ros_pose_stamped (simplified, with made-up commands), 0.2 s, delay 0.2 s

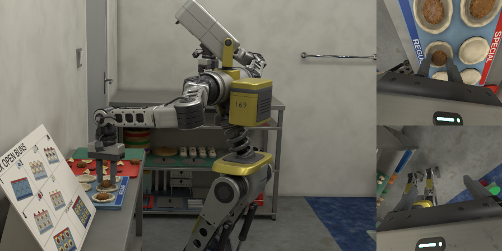R 275 -279 1135, 0 0 -100, -1 -100 0, 110. L 197 531 909, 0 0 -100, 98 22 0, 36. Camera -813 1714 1429, 50 -84 -21, -86 -52 3
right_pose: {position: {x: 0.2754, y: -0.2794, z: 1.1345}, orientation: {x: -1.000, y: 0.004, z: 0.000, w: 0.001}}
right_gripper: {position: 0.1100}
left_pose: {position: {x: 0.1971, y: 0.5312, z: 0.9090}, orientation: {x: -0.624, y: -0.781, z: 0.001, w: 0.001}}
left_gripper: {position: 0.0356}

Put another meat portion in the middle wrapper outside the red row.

left_pose: {position: {x: 0.1972, y: 0.5314, z: 0.8968}, orientation: {x: -0.625, y: -0.781, z: 0.001, w: 0.002}}
left_gripper: {position: 0.0486}
